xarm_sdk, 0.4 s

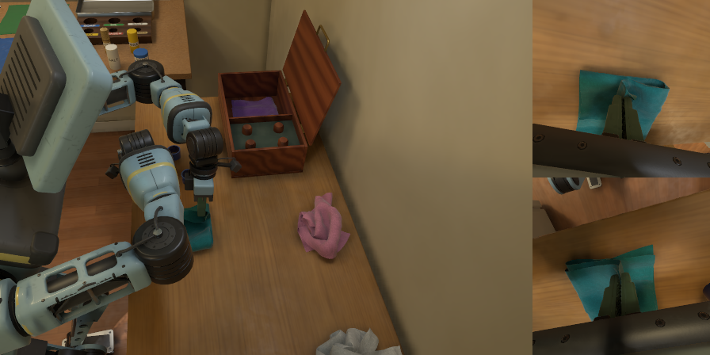R 368 105 61, 9 -15 -98, 3 99 -14, 4. L 482 90 59, -10 -22 -97, -4 -97 23, 2. Base. Camera 460 -595 959, 18 64 -74, 98 -19 7
right.set_servo_cartesian([368.3, 104.9, 61.3, -171.7, 5.5, 178.9])
right.set_gripper_position(28)
left.set_servo_cartesian([482.0, 89.9, 59.0, 166.8, 5.2, -3.5])
left.set_gripper_position(16)
base.move(0.0, 0.0, 0.0)

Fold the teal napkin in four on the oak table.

right.set_servo_cartesian([366.9, 120.5, 35.4, -171.2, 5.4, 178.9])
right.set_gripper_position(27)
left.set_servo_cartesian([483.3, 103.8, 35.5, 166.0, 4.5, -3.6])
left.set_gripper_position(19)
